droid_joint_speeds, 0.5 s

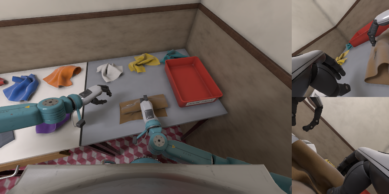R joints 16 17 -69 106 -68 -60 83, 430 12 48, 72 14 -68, 67 13 73, 35, tips 15 10 124, 21 61 126, 4 60 126. L joints 62 72 -95 125 -17 -23 88, 443 195 82, 33 -27 -91, -76 49 -42, 22, tips 15 -28 125, 21 -65 125, 4 -65 126. Torso joints 294. Base. Head 0 57. Camera 143 0 555, 54 0 -84, 0 -100 0

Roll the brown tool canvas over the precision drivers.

[0.08, -0.06, 0.05, -0.11, 0.06, 0.06, 0.00, 0.79, 0.000, 0.000, 0.000, 0.000, 0.000, 0.000, 0.000, 0.000, 0.000, 0.00, 0.00, 0.00, 0.00, 0.00, 0.00, 0.00, 0.77, 0.000, 0.000, 0.000, 0.000, 0.000, 0.000, 0.000, 0.000, 0.000, 0.000, 0.000, 0.000, 0.000, 0.00, 0.00]
